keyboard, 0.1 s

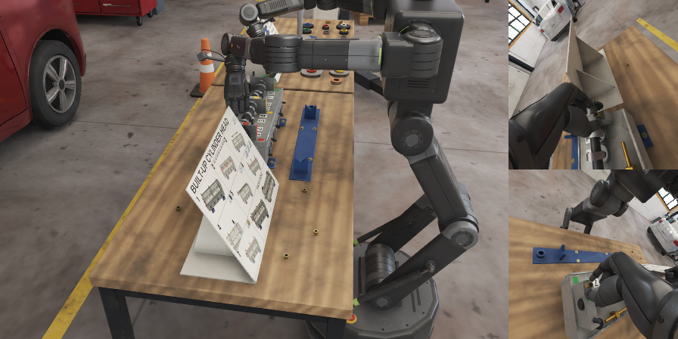R 54 670 1692, 0 100 -1, 67 -1 -74, 7, tips 15 31 124, 16 62 126, 6 44 74, -10 40 66, -22 39 60. L -78 671 1322, 0 100 0, -3 0 100, 6, tips 15 -31 124, 16 -61 126, 6 -43 74, -10 -40 66, -21 -39 59. Base. Camera 860, -1 55 84, 100 1 0

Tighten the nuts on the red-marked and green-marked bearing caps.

R> x7 index 1 -1 0 L> a1 x6 index 0 1 0
